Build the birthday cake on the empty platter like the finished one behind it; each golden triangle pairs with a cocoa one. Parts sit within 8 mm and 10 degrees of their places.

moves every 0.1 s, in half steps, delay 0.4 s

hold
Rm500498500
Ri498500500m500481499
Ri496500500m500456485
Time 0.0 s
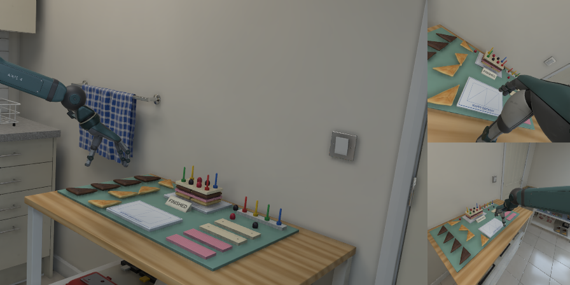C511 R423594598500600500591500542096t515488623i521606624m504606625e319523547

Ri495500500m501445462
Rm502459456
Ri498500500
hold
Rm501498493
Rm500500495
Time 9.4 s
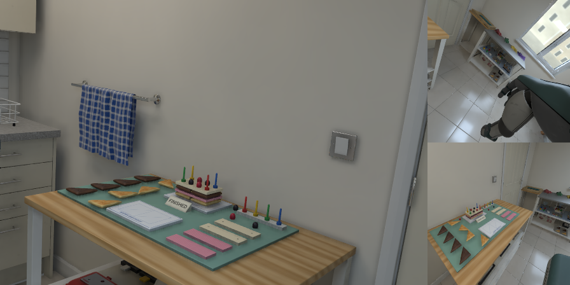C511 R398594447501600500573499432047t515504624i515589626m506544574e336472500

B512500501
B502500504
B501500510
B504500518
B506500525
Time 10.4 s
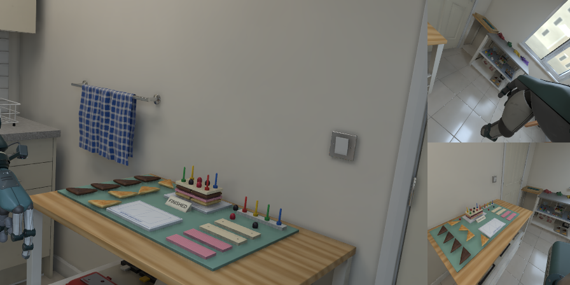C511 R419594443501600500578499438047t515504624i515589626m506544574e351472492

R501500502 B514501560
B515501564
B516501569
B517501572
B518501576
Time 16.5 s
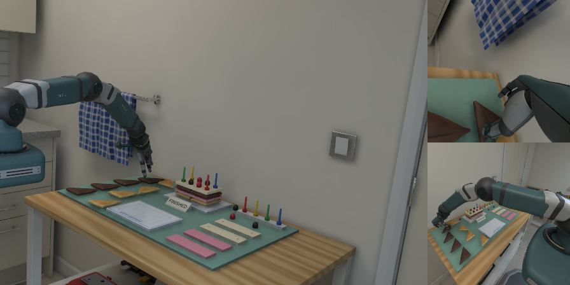C511 R442631715522598497513500599046t515505624i515589626m506544574e399536616

R512516488
R505506497500500500500
hold
hold
R502514499
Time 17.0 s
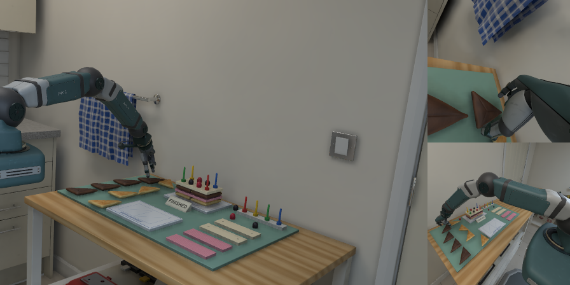C511 R447631710524597497514500599046t515505624i515589626m506544574e401532615

R502526499
R502528499
R500524500
R499518498
R500510500
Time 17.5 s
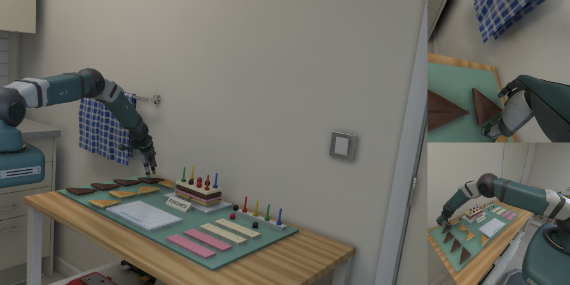C511 R447633710524597497514500599046t515506624i515589626m506544574e402535615

hold
R500502500
hold
hold
hold
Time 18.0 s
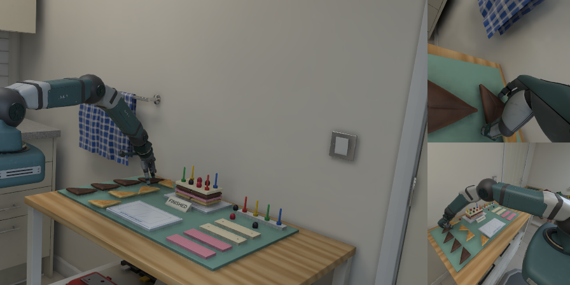C511 R447638710524597497514500599046t515506624i515589626m506544574e402538615

R500502500
hold
Ri500499500
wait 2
R500498500t500505500i500496500
R500496500
R500496500t500505500i500496500
Rt500505500i500496500
Rt500504500i500496500
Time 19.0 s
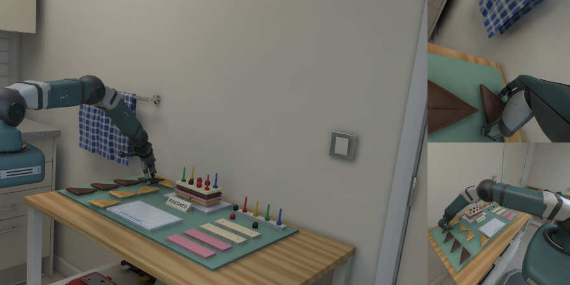C511 R447638710524597497514500599046t515505624i515589626m506544574e402538615

Rt500504500i500495500
Rt500500501i500499500
Rt500501500i500499500m500500499
Rt500502500i500498500m500500498
R499500498500492493500
R499500498499482484500m500500498
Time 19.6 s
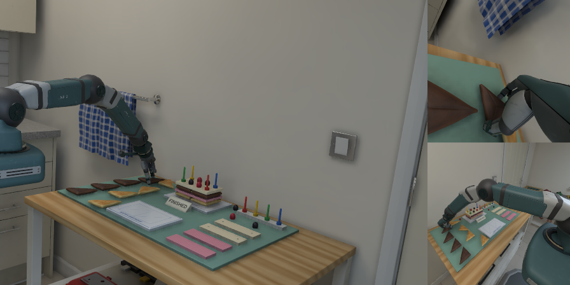C511 R447638710524597497514500599036t515512624i515582626m506544574e402538615

R497500499499472475500
R494502499499466468500
R494502499503464463500t500502500
R495502496505468462500
R495504496504474469500
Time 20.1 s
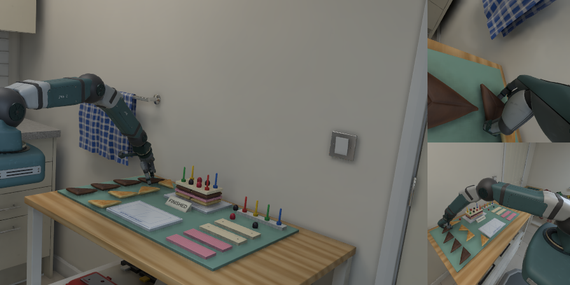C511 R447638710532595499504499600036t515512625i515582626m506544572e401536615

R497502499504482476500
R500502500503490486500i500498500
hold
hold
hold
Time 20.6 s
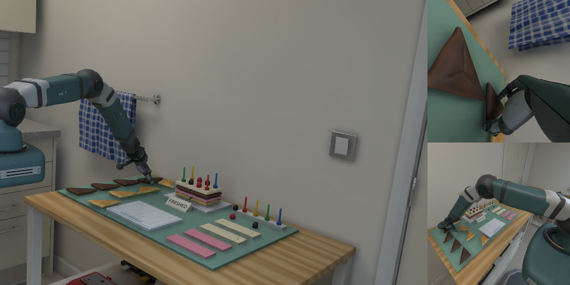C511 R447638710558580515476499597035t515512625i515582626m506544571e400534616

Rt500501500i500499500
Rt500499500i500501500
Rt500498500i500502500
Rt500498500i500502500
hold
Rt500499500m500500501
Rt500499500m500500502
